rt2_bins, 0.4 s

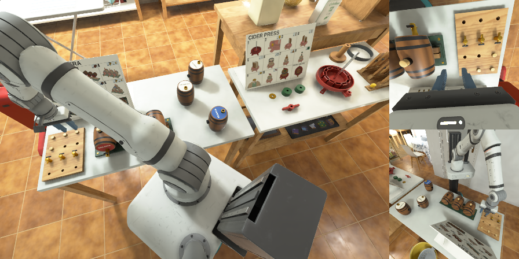R 641 107 157, -1 -1 -100, 64 77 -1, 36. Base. Head -55 61. Camera -38 96 833, 28 -40 -87, -82 -57 0

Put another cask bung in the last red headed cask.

0 181 179 94 128 128 128 171 128 128 128 128 128
